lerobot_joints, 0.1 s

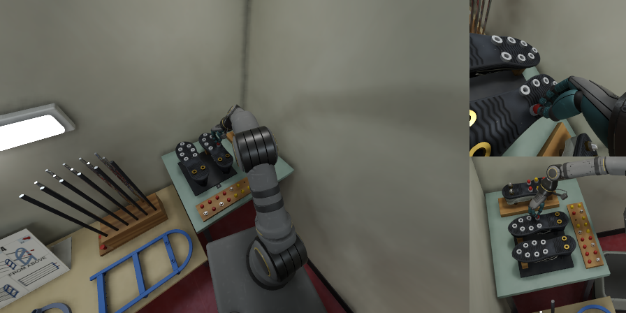R joints -9 33 -20 85 52 44 -72, 597 26 949, 1 0 -100, 82 57 0, 3, tips 13 31 105, 20 47 105, 6 47 106. Torso joints 520. Base. Camera 15 134 1490, 63 -21 -75, -32 -95 0
{"j1.pos": -9.3, "j2.pos": 32.9, "j3.pos": -20.1, "j4.pos": 85.1, "j5.pos": 51.7, "j6.pos": 44.3, "j7.pos": -72.0, "grip.pos": 4, "thumb_x.pos": 13.2, "thumb_y.pos": 31.3, "thumb_z.pos": 104.6, "index_x.pos": 20.3, "index_y.pos": 47.2, "index_z.pos": 105.4, "middle_x.pos": 6.1, "middle_y.pos": 47.1, "middle_z.pos": 106.1, "t1.pos": 519.8, "forward.pos": 0.0, "left.pos": 0.0, "turn_left.pos": 0.0}

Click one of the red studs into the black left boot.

{"j1.pos": -8.8, "j2.pos": 33.9, "j3.pos": -19.5, "j4.pos": 85.5, "j5.pos": 52.5, "j6.pos": 43.4, "j7.pos": -73.1, "grip.pos": 0, "thumb_x.pos": 12.2, "thumb_y.pos": 32.2, "thumb_z.pos": 104.5, "index_x.pos": 20.2, "index_y.pos": 43.6, "index_z.pos": 105.3, "middle_x.pos": 4.9, "middle_y.pos": 45.7, "middle_z.pos": 105.2, "t1.pos": 519.6, "forward.pos": 0.0, "left.pos": 0.0, "turn_left.pos": 0.0}
